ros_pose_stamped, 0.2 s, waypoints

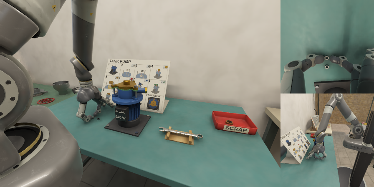R 367 328 6, 3 1 -100, 96 29 4, 15, tips 0 -20 158, 30 121 160, 0 18 160, -30 125 156. Camera 104 -285 371, 66 66 -36, 70 -71 -2
pose: {position: {x: 0.3667, y: 0.3278, z: 0.0055}, orientation: {x: 0.595, y: 0.804, z: 0.014, w: 0.010}}
gripper: {position: 0.0146}
thumb: {thumb_x: 0.0000, thumb_y: -0.0203, thumb_z: 0.1581}
index: {index_x: 0.0303, index_y: 0.1210, index_z: 0.1603}
middle: {middle_x: 0.0000, middle_y: 0.0176, middle_z: 0.1602}
ring: {ring_x: -0.0303, ring_y: 0.1251, ring_z: 0.1564}

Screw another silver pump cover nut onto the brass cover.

pose: {position: {x: 0.3666, y: 0.3275, z: 0.0057}, orientation: {x: 0.594, y: 0.804, z: 0.015, w: 0.011}}
gripper: {position: 0.0070}
thumb: {thumb_x: 0.0000, thumb_y: -0.0158, thumb_z: 0.1581}
index: {index_x: 0.0303, index_y: 0.1250, index_z: 0.1573}
middle: {middle_x: 0.0000, middle_y: 0.0131, middle_z: 0.1602}
